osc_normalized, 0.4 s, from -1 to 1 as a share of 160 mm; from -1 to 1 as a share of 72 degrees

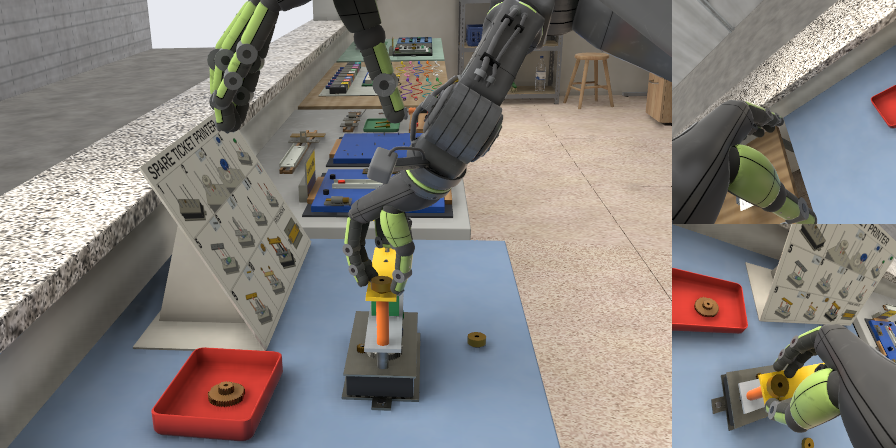R 503 -212 154, -1 0 -100, 73 -69 -1, 31, tips 14 23 124, 24 69 125, 6 70 125, -10 41 64, -22 39 58. L 551 67 409, 0 0 -100, -100 0 0, 96, tips 15 12 123, 21 -106 124, 4 -106 125, -13 -107 122, -28 -104 102. Base. Camera 503 619 513, 6 -94 -33, -100 -5 -3

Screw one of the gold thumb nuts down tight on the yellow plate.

[-0.002, -0.001, 0.005, 0.001, -0.003, 0.624, 0.36, 0.000, 0.000, 0.000, 0.000, 0.000, 0.000, 0.000, 0.000, 0.000, 0.000, -0.007, 0.005, 0.005, -0.001, 0.009, -0.002, -0.005, 0.001, 0.000, 0.000, 0.000, -1.00, 0.000, 0.000, 0.000, 0.000, 0.000, 0.000, 0.000, 0.000, 0.000, 0.000, 0.000, 0.000, 0.000, 0.000, 0.000, 0.000, 0.000, 0.000]
